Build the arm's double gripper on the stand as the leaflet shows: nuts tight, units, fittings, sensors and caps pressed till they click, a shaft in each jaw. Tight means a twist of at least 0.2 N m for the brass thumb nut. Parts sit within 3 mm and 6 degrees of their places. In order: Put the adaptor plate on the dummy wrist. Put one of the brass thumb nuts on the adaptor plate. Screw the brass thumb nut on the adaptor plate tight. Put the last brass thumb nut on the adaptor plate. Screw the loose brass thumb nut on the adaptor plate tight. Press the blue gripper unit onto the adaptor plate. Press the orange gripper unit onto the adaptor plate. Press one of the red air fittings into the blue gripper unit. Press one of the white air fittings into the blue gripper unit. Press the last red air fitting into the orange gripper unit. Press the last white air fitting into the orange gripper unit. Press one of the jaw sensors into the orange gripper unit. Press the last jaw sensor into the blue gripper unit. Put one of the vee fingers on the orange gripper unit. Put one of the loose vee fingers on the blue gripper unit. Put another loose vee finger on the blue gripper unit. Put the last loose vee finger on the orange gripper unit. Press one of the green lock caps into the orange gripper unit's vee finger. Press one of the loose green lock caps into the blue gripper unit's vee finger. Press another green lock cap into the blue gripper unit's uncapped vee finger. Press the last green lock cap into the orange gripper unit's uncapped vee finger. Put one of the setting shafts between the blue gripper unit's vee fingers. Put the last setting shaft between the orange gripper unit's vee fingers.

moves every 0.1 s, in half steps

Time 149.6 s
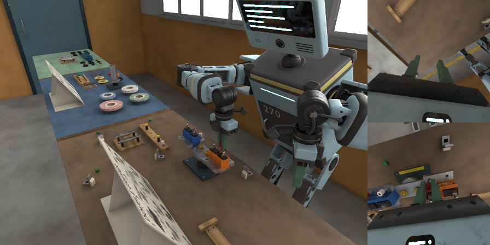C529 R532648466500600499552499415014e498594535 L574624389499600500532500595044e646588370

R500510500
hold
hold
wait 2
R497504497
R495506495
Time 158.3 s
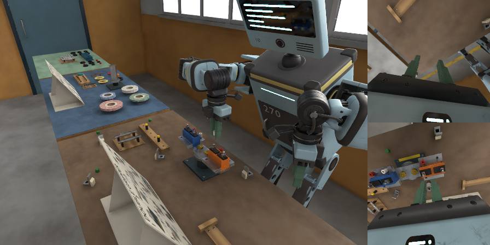C529 R526628456500600499552499414014e502585528 L574624389499600500532500595044e646588370

R575550486
R552566494
R527576499
R508570500
R502550499
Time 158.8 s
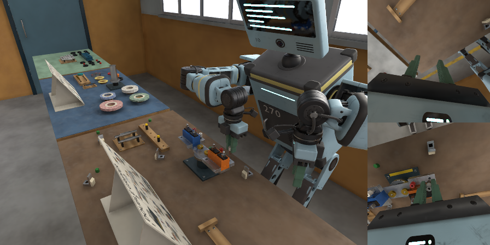C529 R538645454500600499552499415014e503594523 L574625389499600500532500595044e647588370

R500528500
hold
R500502500
hold
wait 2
R495502497
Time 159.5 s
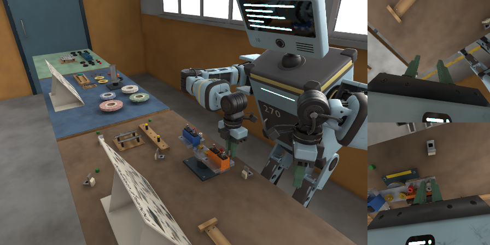C529 R538649454500600499552499415014e502596523 L574625389499600500532500595044e647588370

R493506496
R495510495e501496498
R499510498e501496498
R500512500
R500516500
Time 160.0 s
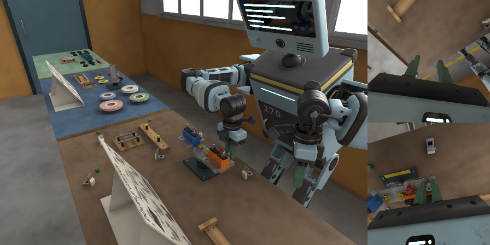C529 R538651454500600499552499415014e503596523 L574624389499600500532500595044e647588370

R500522500
R500516500
hold
R498512501500500500500
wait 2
R498504501
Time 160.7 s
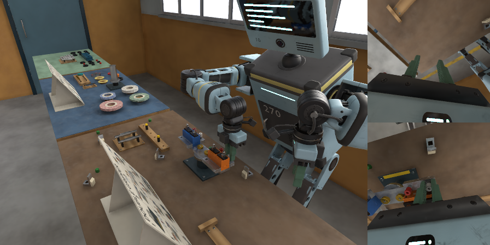C529 R538653454500600499552499415014e503597522 L574625389499600500532500595044e647588370

R498498501
R500496500
hold
hold
R498496501500500500519
hold
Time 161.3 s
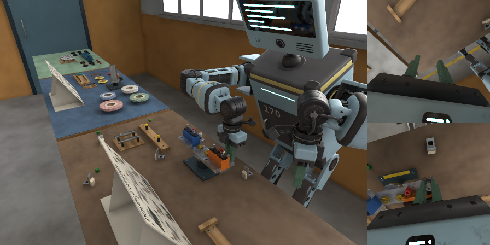C529 R538653454500600499552499415017e503597522 L574624389499600500532500595044e647588370

hold
hold
R502488499
R502466499
R497444503500506500500
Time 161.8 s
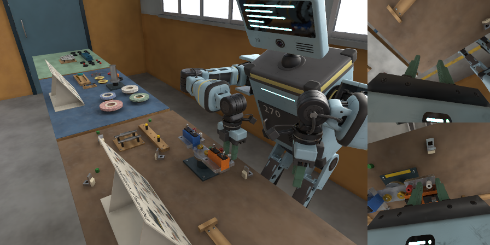C529 R538649454500600499552499415033e503595523 L574625389499600500532500595044e647588370

R489426511500514500500
R474422526500522500500
R457434547500526500500
R442452563500528500500
R432468572500530500500
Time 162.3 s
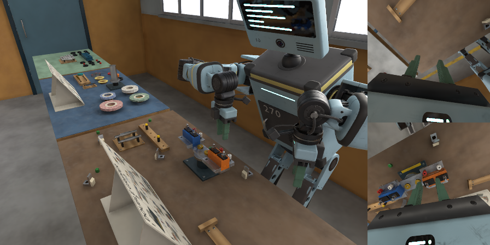C529 R529631463500600499534499406033e499586534 L574625389499600500532500595044e647588370

R429480573500532500500e481490590
R429490575502530499500
R429498575502530499500
R429504575502530499500
R429506575500530500500
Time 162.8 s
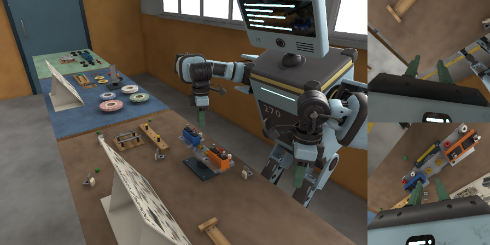C529 R509628484500600499505499400033e495587558 L574625389499600500532500595044e647587370

R430508577500530500500
R430512577501530502500e508506577
R427514576502530501500
R429516573500530500500
R429518573500532500500
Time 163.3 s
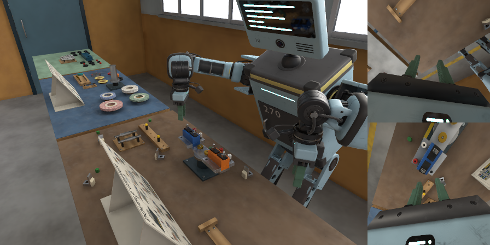C529 R489632504499600499476499403033e497590580 L574624389499600500532500595044e647588370

R431522575502530499500
R429524575501530502500
R431526575501530502500e520508551
R431526575500530500500e517508541
R430528571500530500500
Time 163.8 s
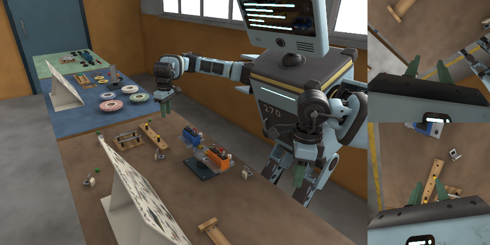C529 R470638525499600499449499414033e502594594 L574624389499600500532500595044e647587371

R432534572500530500500
R432530570501530502500
R432536572501532502500
R434540570501530502500
R435544567500530500500
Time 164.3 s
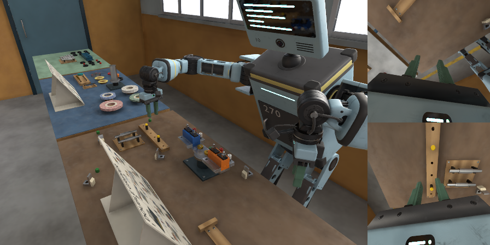C529 R451648544499600500427499432033e504599600 L574624389499600500532500595044e647588370

R443548559500528500500
R455552547501524502500
R469548531501518502500e499508498
R487538514500510500500
R496524501
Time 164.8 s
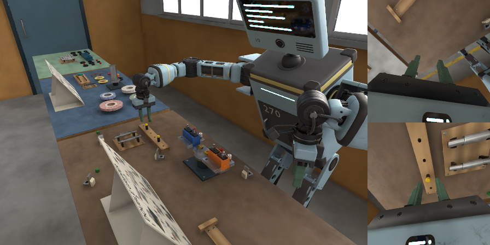C529 R440661555499600500415499448033e504602599 L574625389499600500532500595044e647588370

hold
hold
hold
hold
hold
R502512501
